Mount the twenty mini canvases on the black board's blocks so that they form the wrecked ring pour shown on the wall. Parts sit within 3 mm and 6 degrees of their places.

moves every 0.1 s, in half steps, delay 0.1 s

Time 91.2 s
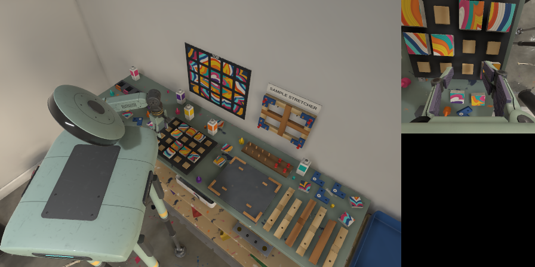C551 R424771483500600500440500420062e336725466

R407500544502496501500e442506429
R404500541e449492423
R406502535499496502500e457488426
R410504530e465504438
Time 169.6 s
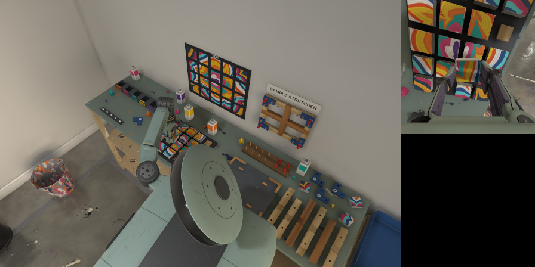C551 R442771471501600499448500415049e432728383

R469516518502530501500
R485526509501520503500
R497532503
R500526500
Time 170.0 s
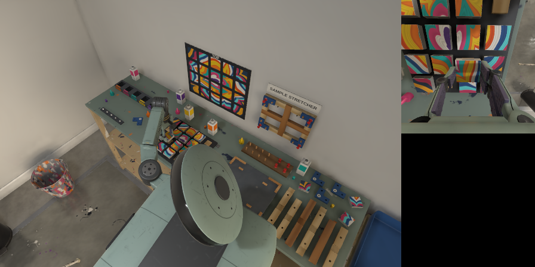C551 R437775473500600500436500424049e433730385

R500516500
R500506500
hold
hold
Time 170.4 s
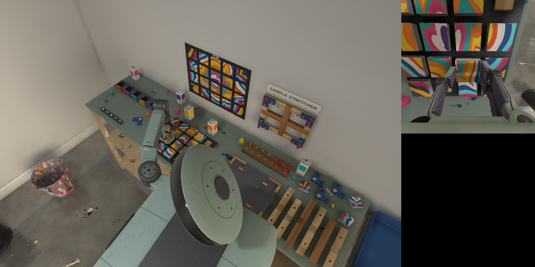C551 R437778473500600500436500423049e432732384

R502508501
R502516501
R500520500
R500518500
R500516500
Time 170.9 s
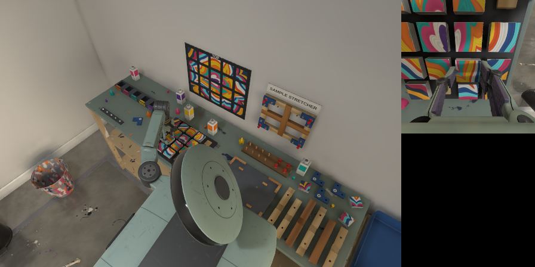C551 R437781473500600500436500423049e432733384

R500514500
hold
hold
R500502500500500500510
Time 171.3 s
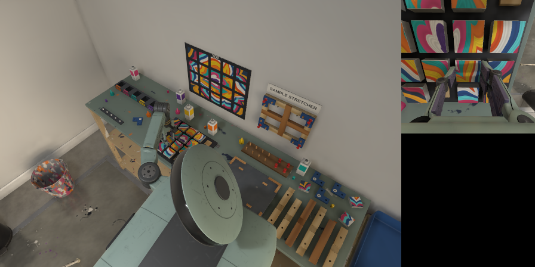C551 R437783473500600500436500423049e431734384

R500502500500500500503
hold
hold
hold
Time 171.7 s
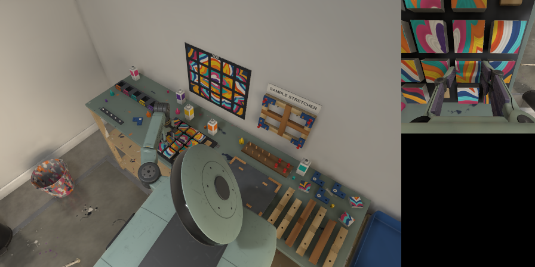C551 R438784473500600500436500423052e431734384

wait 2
R500488500
R503474499
R510450496500498500500
R523438490500494500510
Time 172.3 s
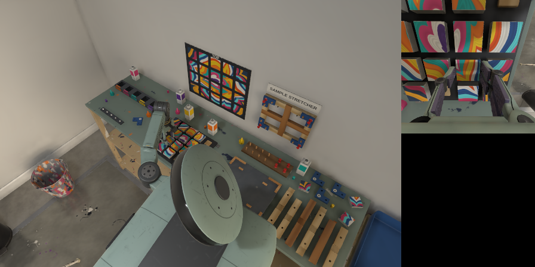C551 R438781473500600500436500423052e432733384

R550452477500486500500
R578476467500480500500
R592492460500474500500
R600498456498472499500
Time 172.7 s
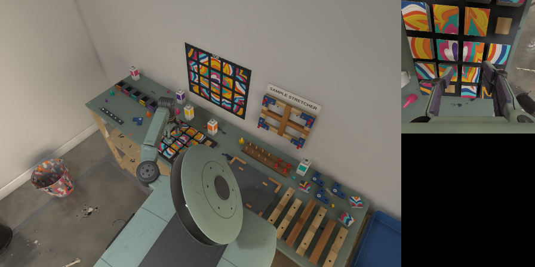C551 R448771469499600500443500418062e431728382

R602502455498470499500
R605502454499470497500
R604500456499470497500
R602500455499470497500
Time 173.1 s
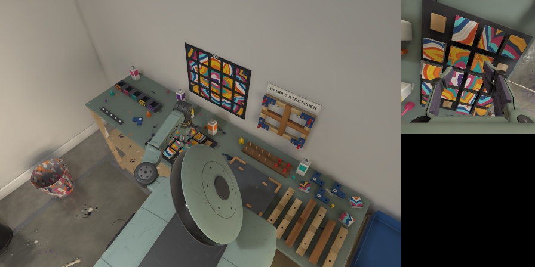C551 R469771460499600500462500408062e430726379

R604502456500470500500
R605502454500470500500
R605500454499470497500
R605500454499470497500
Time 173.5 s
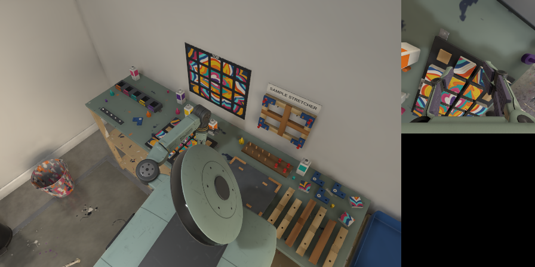C551 R490771450499600501483500402062e433723382

R602500457499470497500
R604500456498470499500
R604500456498470499500
R600502456501470498500
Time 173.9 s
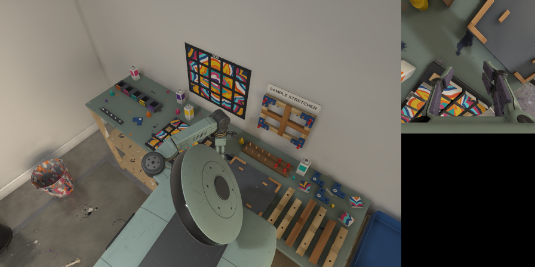C551 R512771440499600500505500400062e439718388

R603500453501470498500
R600500456500470500500e554502552
R602500457498470499500e561510557
R602502457499470497500e568500551
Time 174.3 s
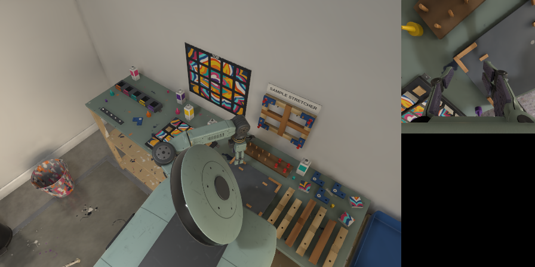C551 R534771431499600500527501404062e450714397

R600500456501470498500e574506552
R602500455501470498500e581506550
R602500455501470498500e589496543
R602500455500470500500e595506543
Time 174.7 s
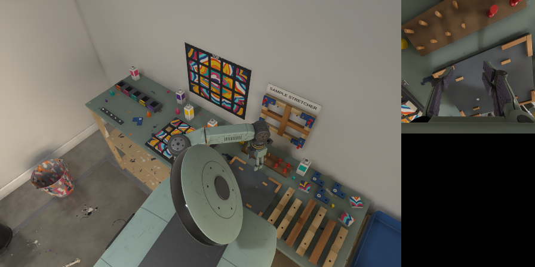C551 R555772421500600500547500412062e466715408

R600500456498472499500e595508537
R604502456499470497500e599496527
R599500458501470498500e599488517
R602498455501470498500e605510519
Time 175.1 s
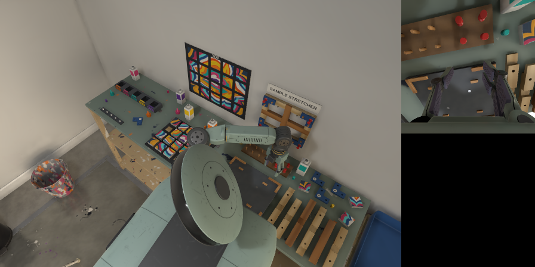C551 R577772412499600500565500424062e487714416

R600500456500470500500e605516513
R600502456500470500500
R596500459501472498500
R592500460501476498500
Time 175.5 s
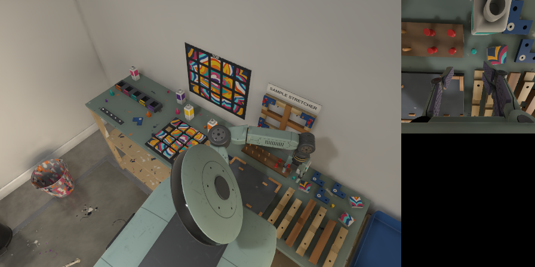C551 R599772402499600500580501440062e510715418

R570516470501482498500
R544530481501488498500
R518538492
R504540500
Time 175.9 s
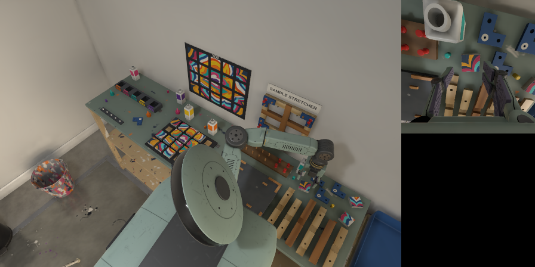C551 R614775395499600500588501452062e526715415

R499532502
R499518502
R500506500
hold
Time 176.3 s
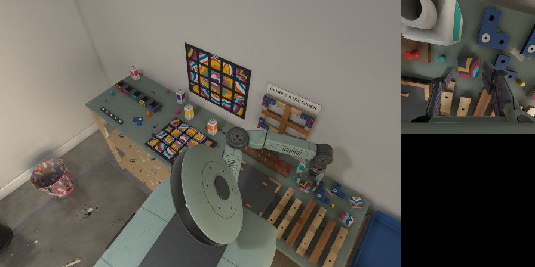C551 R614781395500600500588500452062e526717416

hold
R500508500
R503516499
R503520499
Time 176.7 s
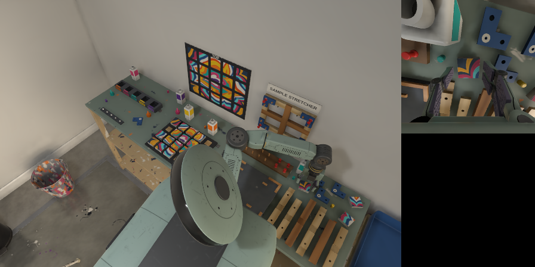C551 R614782395500600500588500452062e526718416

R501518498
R498514499
R500508500500500500480
R500504500
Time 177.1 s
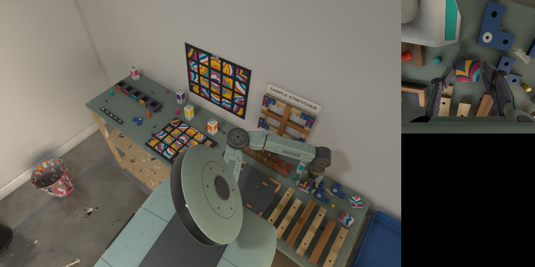C551 R615786395500600500588500452062e527719417

R500502500
hold
hold
hold
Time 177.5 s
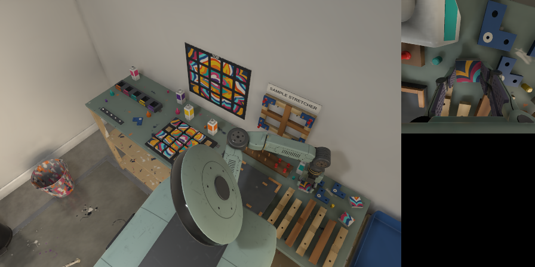C551 R615786395500600500588500452050e527720417

R502500501500500500492
hold
hold
hold
R498490499
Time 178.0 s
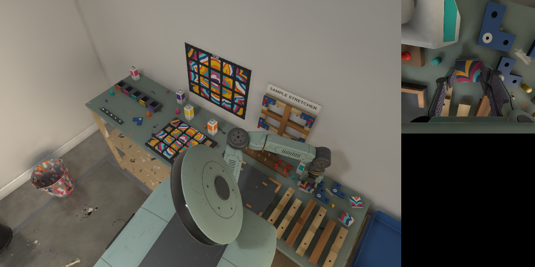C551 R615786395500600500588500452049e527720417

R498474499
R497448501500502500500
R491430505500506500500
R472440517500518500500
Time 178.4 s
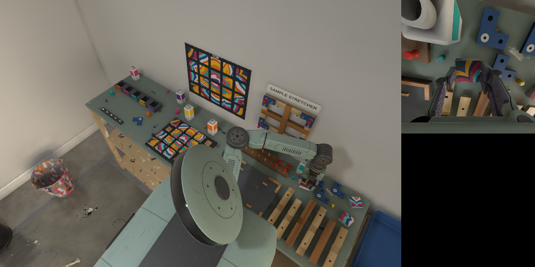C551 R614779395500600500587500451049e526717416

R449460531500530500500
R428482544499536502500
R414494551499536502500e412518516
R406500555499536502500
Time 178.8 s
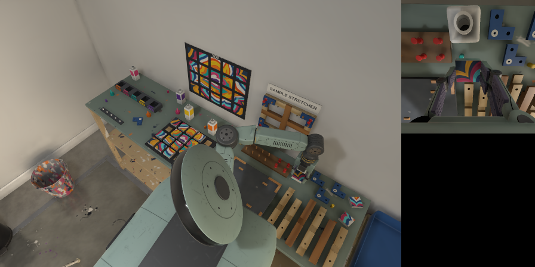C551 R602771402500600500575500434049e516714417

R406502557499538502500
R406502557500538500500
R406500557500536500500
R406500557501538503500
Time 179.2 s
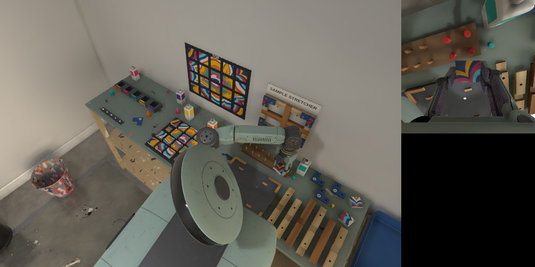C551 R580771416501600500551499414049e489720418

R406500557501538503500
R404500556499538502500
R406500555500538500500
R406500557500538500500e421512470
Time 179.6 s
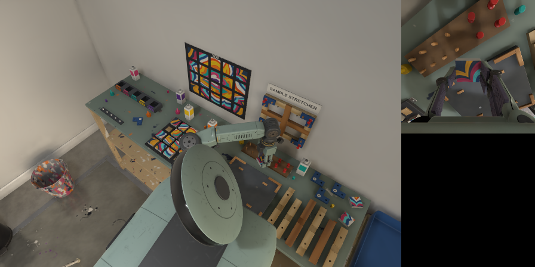C551 R562771426500600500529500404049e476724416

R406502557502538501500e428496464
R406500555501538503500e436500465
R406500557501538503500e443504466
R408500556500536500500e449488462
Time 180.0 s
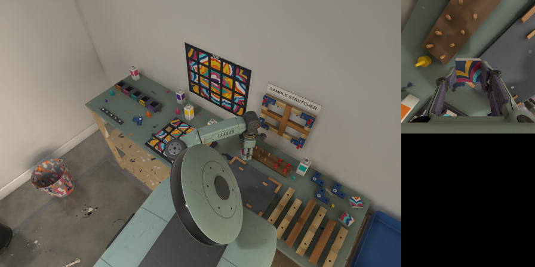C551 R542771438500600500501500400049e460726409

R406500557500538500500e451488461
R408498556500538500500
R406500557502538501500
R406502555502538501500e469502475
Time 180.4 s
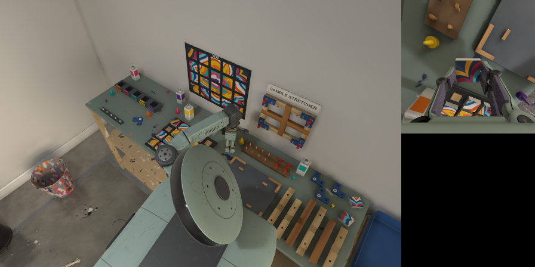C551 R522771451501600499474500403049e449725401

R406500555501538503500e476482473
R408500556499538502500e482490480
R414500553500536500500
R434510540502534501500
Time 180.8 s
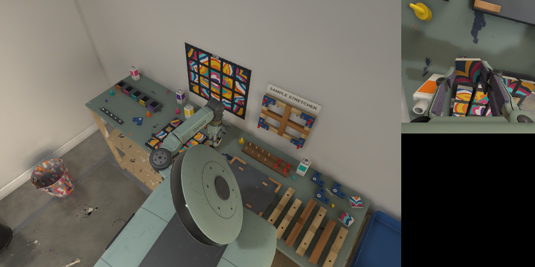C551 R501771464501600499446500416049e443726396

R458518524502528501500
R480528511502516501500
R494534504
R500528500
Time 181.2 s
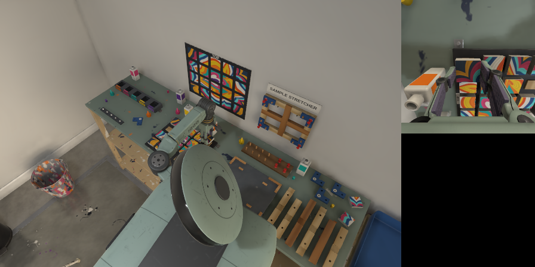C551 R495776467500600500436500423049e442728395

R502516501
hold
hold
hold
R501508498500502500500
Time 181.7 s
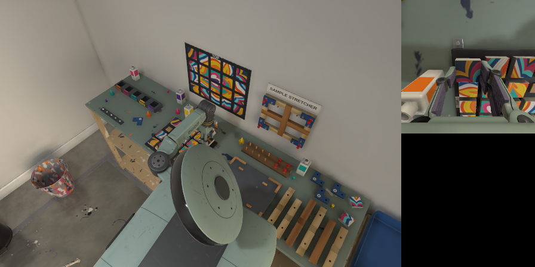C551 R495779467500600500436500423049e441730395

R502514496
R501518498
R500518500
R500516500
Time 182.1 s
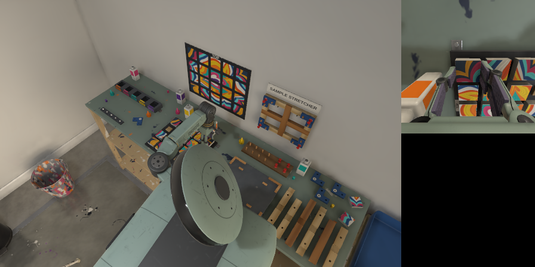C551 R495782467500600500435500424049e441732395

R500512500
hold
hold
R500504500500500500510
R500504500500500500503
